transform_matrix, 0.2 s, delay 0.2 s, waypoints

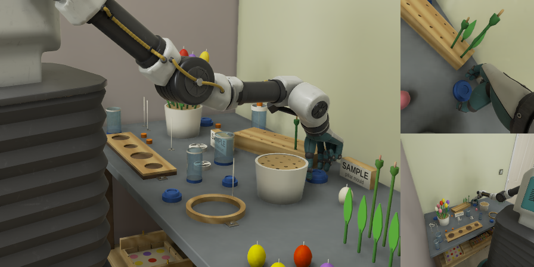R 644 -274 25, 0 0 -100, 97 25 0, 71, tips 15 4 125, 24 90 125, 6 90 125, -10 40 67, -21 39 60. Base. Camera -463 -1122 523, 62 73 -29, 76 -65 1
matrix: -0.254 0.967 -0.001 0.644 0.967 0.254 0.001 -0.274 0.001 -0.001 -1.000 0.025; gripper: 0.071; thumb: 0.015 0.004 0.125; index: 0.024 0.090 0.125; middle: 0.006 0.090 0.125; ring: -0.010 0.040 0.067; little: -0.021 0.039 0.060
base: 0.000 0.000 0.000

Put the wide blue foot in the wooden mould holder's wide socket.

matrix: -0.248 0.969 0.002 0.644 0.969 0.248 0.004 -0.274 0.003 0.003 -1.000 0.017; gripper: 0.069; thumb: 0.015 0.006 0.124; index: 0.024 0.087 0.125; middle: 0.006 0.087 0.125; little: -0.021 0.038 0.060
